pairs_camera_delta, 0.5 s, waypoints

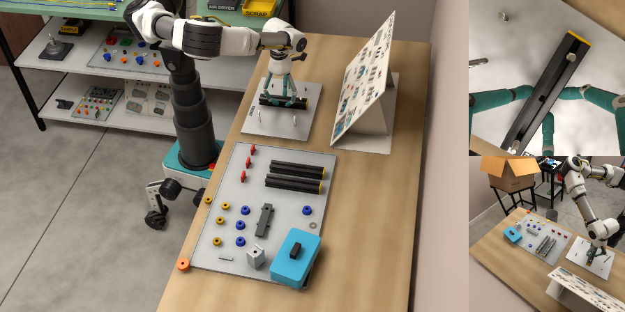R 170 -194 2006, 12 66 74, -26 74 -61, 32, tips 0 -25 200, 17 12 199, -18 12 199. Base. Camera 1375, -9 -68 -72

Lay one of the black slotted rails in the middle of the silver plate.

position x=-1 y=-6 z=-7 grip=+10 thumb thumb_x=+0 thumb_y=-6 thumb_z=+0 index index_x=+5 index_y=+3 index_z=+0 middle middle_x=-5 middle_y=+2 middle_z=+0 | base forward=+0 left=+0 turn_left=+0.0
